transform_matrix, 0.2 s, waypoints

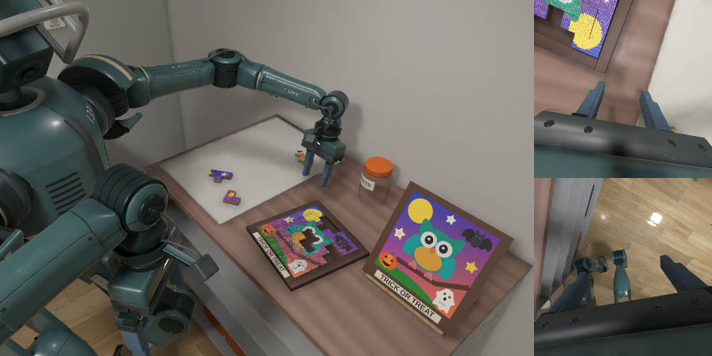R 354 -219 251, 0 0 -100, 0 -100 0, 110. L 515 384 59, -14 -17 -97, -78 63 0, 54. Base. Camera 566 -532 756, -15 78 -61, 98 20 1
right matrix: 1.000 0.000 0.000 0.354 0.000 -1.000 0.002 -0.219 0.000 -0.002 -1.000 0.251; gripper: 0.110
left matrix: -0.614 -0.776 -0.143 0.515 -0.758 0.630 -0.171 0.384 0.223 0.004 -0.975 0.059; gripper: 0.054
base: 0.000 0.000 0.000

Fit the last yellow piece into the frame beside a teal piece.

left matrix: -0.526 -0.848 -0.070 0.499 -0.840 0.531 -0.111 0.438 0.131 0.001 -0.991 0.061
